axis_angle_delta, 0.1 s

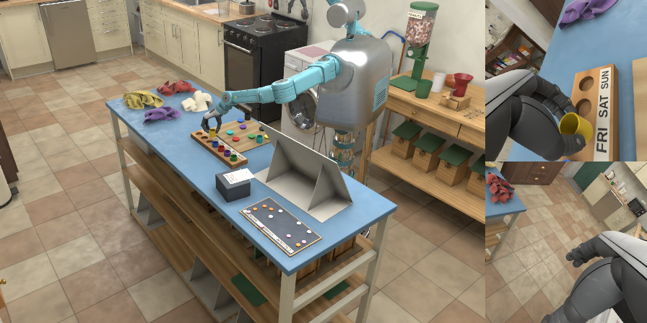R 489 -231 487, 0 0 -100, 100 0 0, 96, tips 15 -12 123, 21 106 124, 4 106 125. L 447 605 82, 0 -1 -100, -93 -38 1, 26, tips 15 -26 124, 24 -66 125, 7 -68 125. Base. Camera -790 1971 1090, 51 -67 -55, -79 -61 0

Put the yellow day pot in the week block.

left position: 0.4 2.2 -1.0; rotation: 0.27 -0.04 0.96 2.6; gripper: 1.1; thumb: 0.2 -2.1 -0.6; index: -0.1 1.1 -0.3; middle: 0.0 1.1 -0.4
base: 0.0 0.0 0.0
